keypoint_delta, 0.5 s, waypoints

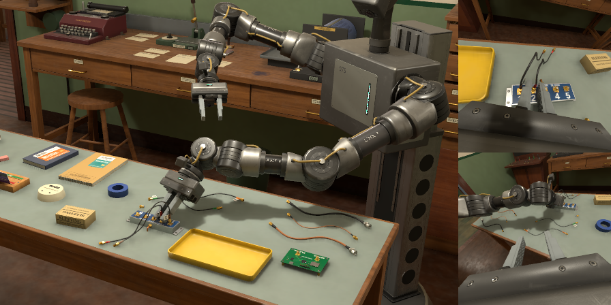R -41 656 1789, 10 47 -88, -99 0 -11, 40. L -162 813 1444, -53 61 -59, -75 -1 66, 13. Camera 849, 1 40 92, 100 -2 0

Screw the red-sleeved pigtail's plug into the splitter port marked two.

R500500500 L483498512540501464526501488
